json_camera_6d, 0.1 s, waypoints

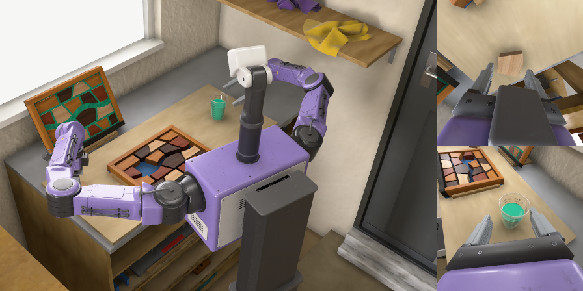R 52 -207 2275, -86 50 10, -40 -78 47, 80. L -493 121 1934, -5 76 65, 10 65 -75, 69. Base. Camera 1457, 5 -75 -65
{"right": {"position": [0.052, -0.207, 2.275], "rotation": [-0.313, -0.369, -0.875, -0.401, -0.784, 0.474], "gripper": 0.080}, "left": {"position": [-0.493, 0.121, 1.934], "rotation": [0.993, -0.032, 0.110, 0.104, 0.653, -0.750], "gripper": 0.069}, "base": [0.000, 0.000, 0.000]}

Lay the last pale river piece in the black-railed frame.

{"right": {"position": [0.067, -0.195, 2.305], "rotation": [-0.362, -0.607, -0.708, -0.296, -0.645, 0.704], "gripper": 0.080}, "left": {"position": [-0.493, 0.121, 1.934], "rotation": [0.993, -0.032, 0.109, 0.104, 0.651, -0.752], "gripper": 0.069}, "base": [0.000, 0.000, -0.001]}
